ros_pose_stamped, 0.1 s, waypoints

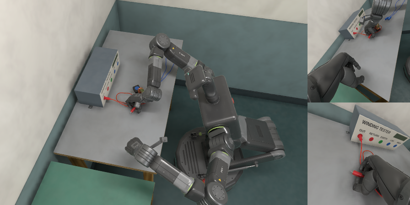R 547 -76 823, 14 15 -98, 72 -69 0, 13, tips 17 27 107, 17 67 108, 6 43 74, -10 40 66, -21 39 60. L 519 238 941, -9 -6 -99, -54 84 0, 12, tips 15 -28 124, 15 -66 126, 6 -44 74, -10 -40 66, -21 -39 60. Base. Camera 501 745 2056, -5 -57 -82, -100 8 1
right_pose: {position: {x: 0.5466, y: -0.0762, z: 0.8234}, orientation: {x: -0.915, y: -0.389, z: -0.096, w: 0.042}}
right_gripper: {position: 0.0126}
right_thumb: {thumb_x: 0.0170, thumb_y: 0.0274, thumb_z: 0.1065}
right_index: {index_x: 0.0174, index_y: 0.0667, index_z: 0.1081}
right_middle: {middle_x: 0.0061, middle_y: 0.0432, middle_z: 0.0738}
right_ring: {ring_x: -0.0099, ring_y: 0.0399, ring_z: 0.0661}
right_little: {little_x: -0.0215, little_y: 0.0391, little_z: 0.0596}
left_pose: {position: {x: 0.5195, y: 0.2377, z: 0.9413}, orientation: {x: 0.279, y: -0.959, z: 0.017, w: 0.050}}
left_gripper: {position: 0.0121}
left_thumb: {thumb_x: 0.0147, thumb_y: -0.0278, thumb_z: 0.1242}
left_index: {index_x: 0.0150, index_y: -0.0662, index_z: 0.1257}
left_middle: {middle_x: 0.0061, middle_y: -0.0437, middle_z: 0.0741}
left_ring: {ring_x: -0.0096, ring_y: -0.0399, ring_z: 0.0658}
left_little: {little_x: -0.0214, little_y: -0.0390, little_z: 0.0598}
base: {forward: 0.0000, left: 0.0000, turn_left: 0.000}

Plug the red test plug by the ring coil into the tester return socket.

right_pose: {position: {x: 0.5463, y: -0.0768, z: 0.8204}, orientation: {x: -0.915, y: -0.389, z: -0.096, w: 0.041}}
right_gripper: {position: 0.0124}
right_thumb: {thumb_x: 0.0169, thumb_y: 0.0268, thumb_z: 0.1068}
right_index: {index_x: 0.0178, index_y: 0.0671, index_z: 0.1080}
right_middle: {middle_x: 0.0063, middle_y: 0.0434, middle_z: 0.0736}
right_ring: {ring_x: -0.0100, ring_y: 0.0402, ring_z: 0.0653}
right_little: {little_x: -0.0208, little_y: 0.0390, little_z: 0.0589}
left_pose: {position: {x: 0.5199, y: 0.2373, z: 0.9421}, orientation: {x: 0.277, y: -0.959, z: 0.016, w: 0.054}}
left_gripper: {position: 0.0125}
left_thumb: {thumb_x: 0.0148, thumb_y: -0.0279, thumb_z: 0.1242}
left_index: {index_x: 0.0151, index_y: -0.0658, index_z: 0.1256}
left_middle: {middle_x: 0.0060, middle_y: -0.0438, middle_z: 0.0743}
left_ring: {ring_x: -0.0097, ring_y: -0.0398, ring_z: 0.0658}
left_little: {little_x: -0.0208, little_y: -0.0386, little_z: 0.0594}
base: {forward: 0.0002, left: -0.0002, turn_left: 0.000}
